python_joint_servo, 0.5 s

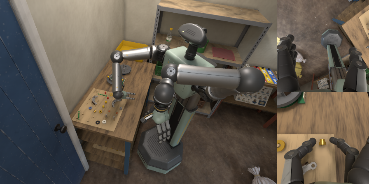R joints 89 26 -141 96 -80 12 16, 326 -375 56, -51 -50 -70, -74 67 6, 32, tips 0 -26 145, 23 103 129, 0 24 147, -23 103 129. L joints 155 32 -137 102 -78 49 -128, 493 266 497, 0 0 -100, 0 -100 0, 126, tips 0 76 145, 23 -74 147, 0 -74 147, -23 -74 147. Torso joints 837. Base. Camera 821 558 1135, -41 -59 -70, -86 51 8
right.servo_j([1.547, 0.447, -2.468, 1.669, -1.403, 0.208, 0.282])
right.gripper.move(0.032)
right.move_thumb(0.000, -0.026, 0.145)
right.move_index(0.023, 0.103, 0.129)
right.move_middle(0.000, 0.024, 0.147)
right.move_ring(-0.023, 0.103, 0.129)
left.servo_j([2.702, 0.565, -2.397, 1.774, -1.357, 0.849, -2.239])
left.gripper.move(0.126)
left.move_thumb(0.000, 0.076, 0.145)
left.move_index(0.023, -0.074, 0.147)
left.move_middle(0.000, -0.074, 0.147)
left.move_ring(-0.023, -0.074, 0.147)
torso.move(0.837)
base.move(0.000, 0.000, 0.000)

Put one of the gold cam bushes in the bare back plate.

right.servo_j([1.546, 0.450, -2.469, 1.667, -1.401, 0.206, 0.279])
right.move_index(0.023, 0.102, 0.129)
right.move_middle(0.000, 0.023, 0.147)
right.move_ring(-0.023, 0.102, 0.129)
